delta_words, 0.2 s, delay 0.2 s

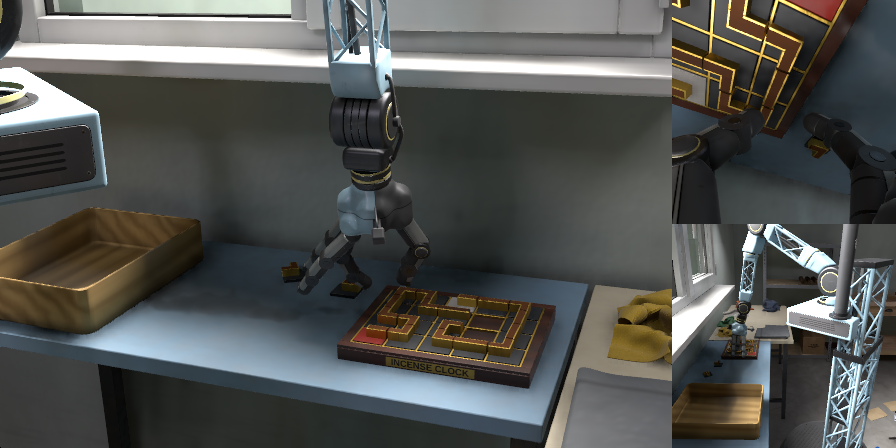R 57 546 1315, 9 96 25, -99 8 6, 38, tips 0 -32 176, 30 124 158, 0 30 178, -30 119 162. Camera 624, -1 33 94, 100 3 0

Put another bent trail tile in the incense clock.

R left 43 down 21 away 87 tipaway 10 cw 15 tipleft 2 open 1t500500500i500500500m500500500r500505496
